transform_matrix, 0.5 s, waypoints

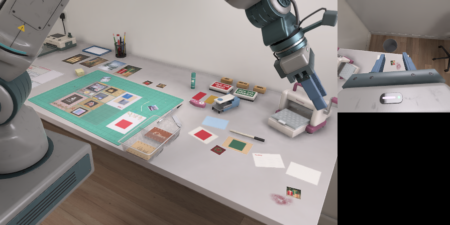R 381 -586 297, 2 -62 -79, -100 -5 1, 48. Camera -273 -547 602, 77 37 -52, 44 -90 1
matrix: 0.044 -0.999 0.023 0.381 -0.784 -0.049 -0.619 -0.586 0.619 0.009 -0.785 0.297; gripper: 0.048

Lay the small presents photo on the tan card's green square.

matrix: 0.060 -0.997 0.046 0.384 -0.797 -0.075 -0.600 -0.593 0.601 0.000 -0.799 0.174
